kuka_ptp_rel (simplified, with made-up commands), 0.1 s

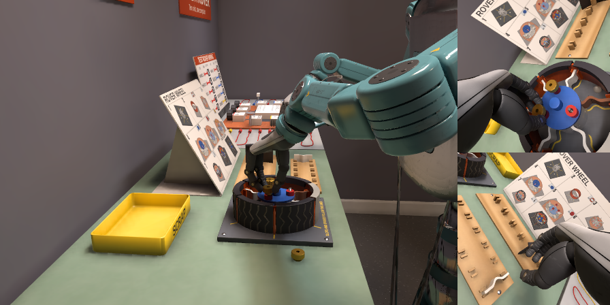R joints -12 47 19 125 57 -72 -5, 381 -374 109, 0 0 -100, 94 34 0, 24, tips 15 27 124, 24 66 125, 6 66 125. L joints 67 39 -87 115 34 -63 56, 448 79 79, -1 0 -100, -87 49 1, 16, tips 14 -31 124, 24 -62 125, 6 -62 124. Torso joints 341. Base. Camera 421 888 387, 13 -95 -27, -99 -13 -2

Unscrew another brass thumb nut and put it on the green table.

R: PTP_REL {A1 -0.01, A2 0.02, A3 0.05, A4 0.09, A5 0.01, A6 -0.06, A7 0.07}
L: PTP_REL {A1 -1.59, A2 -3.69, A3 1.13, A4 -0.59, A5 -3.30, A6 -9.79, A7 10.03}
L: GRIP(1.3)
